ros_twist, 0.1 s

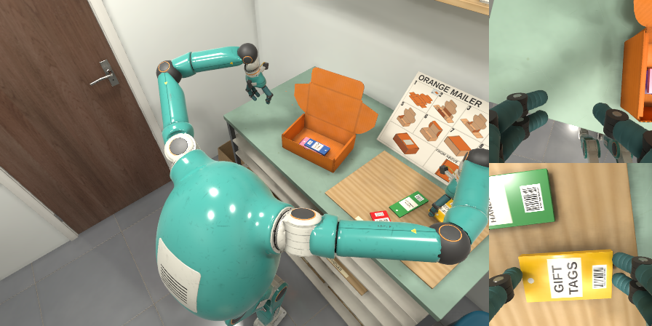R 531 -506 41, 1 1 -100, 90 -45 0, 91, tips 0 -58 145, 12 50 146, -12 50 146. L 513 255 187, 21 -1 -98, -2 -100 0, 45, tips 0 31 146, 12 -31 146, -12 -31 147. Base. Camera -252 -439 979, 43 50 -75, 65 -75 -12

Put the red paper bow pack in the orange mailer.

right_twist: {linear: {x: 0.003, y: 0.005, z: 0.113}, angular: {x: 0.00, y: 0.00, z: 0.00}}
right_gripper: {position: 0.077}
right_thumb: {thumb_x: 0.000, thumb_y: 0.000, thumb_z: 0.000}
right_index: {index_x: 0.000, index_y: 0.000, index_z: 0.000}
right_middle: {middle_x: 0.000, middle_y: 0.000, middle_z: 0.000}
left_twist: {linear: {x: 0.000, y: 0.000, z: 0.000}, angular: {x: 0.00, y: 0.00, z: 0.00}}
left_gripper: {position: 0.046}
left_thumb: {thumb_x: 0.000, thumb_y: 0.000, thumb_z: 0.000}
left_index: {index_x: 0.000, index_y: 0.000, index_z: 0.000}
left_middle: {middle_x: 0.000, middle_y: 0.000, middle_z: 0.000}
cmd_vel: {linear: {x: 0.000, y: 0.000}, angular: {z: 0.00}}
